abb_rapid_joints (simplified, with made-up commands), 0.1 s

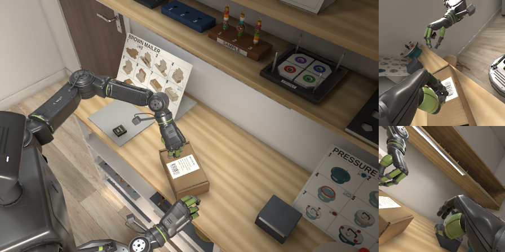R joints 47 55 -82 133 141 63 -86, 474 -112 942, 78 22 -59, 57 15 81, 19, tips 15 30 125, 23 64 125, 6 64 125, -10 40 66, -22 39 59. L joints 91 43 -95 88 118 -59 -49, 500 124 921, 0 0 -100, -8 100 0, 0, tips 14 -41 120, 23 -46 124, 4 -47 123, -10 -40 61, -21 -40 55. Torso joints 377. Base. Camera 261 -517 1876, 29 59 -75, 89 -45 0
T_ROB_R: MoveAbsJ [47.4,54.6,-82.2,133.3,140.9,63.0,-85.5], v10, fine, tool0;
T_ROB_R: g_MoveTo 18.7;
T_ROB_R: Set_thumb [14.6,30.2,124.8];
T_ROB_R: Set_index [23.4,64.0,125.4];
T_ROB_R: Set_middle [5.9,63.8,125.3];
T_ROB_R: Set_ring [-10.1,39.9,66.0];
T_ROB_R: Set_little [-21.5,39.2,59.3];
T_ROB_L: MoveAbsJ [91.2,43.2,-95.0,88.2,118.4,-59.2,-49.3], v10, fine, tool0;
T_ROB_L: g_MoveTo 0.0;
T_ROB_L: Set_thumb [13.7,-41.0,120.1];
T_ROB_L: Set_index [22.7,-46.4,123.8];
T_ROB_L: Set_middle [4.4,-47.2,123.3];
T_ROB_L: Set_ring [-9.8,-39.9,60.6];
T_ROB_L: Set_little [-21.0,-39.5,54.6];
Set_torso [376.9];
Set_base [0.0,0.0,0.0];

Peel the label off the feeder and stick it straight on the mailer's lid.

T_ROB_R: MoveAbsJ [47.4,54.6,-82.2,133.3,140.9,62.9,-85.5], v10, fine, tool0;
T_ROB_R: g_MoveTo 19.1;
T_ROB_R: Set_thumb [14.7,29.9,124.2];
T_ROB_R: Set_index [23.3,63.9,125.4];
T_ROB_R: Set_middle [5.9,63.5,125.2];
T_ROB_R: Set_ring [-10.2,39.8,66.0];
T_ROB_R: Set_little [-20.9,39.5,58.6];
T_ROB_L: MoveAbsJ [92.1,45.6,-94.9,88.9,117.6,-59.3,-47.0], v150, fine, tool0;
T_ROB_L: g_MoveTo 2.9;
T_ROB_L: Set_thumb [14.1,-34.5,122.1];
T_ROB_L: Set_index [25.1,-57.5,125.4];
T_ROB_L: Set_middle [4.5,-57.4,125.4];
T_ROB_L: Set_ring [-9.8,-40.0,63.6];
T_ROB_L: Set_little [-20.9,-39.1,57.2];
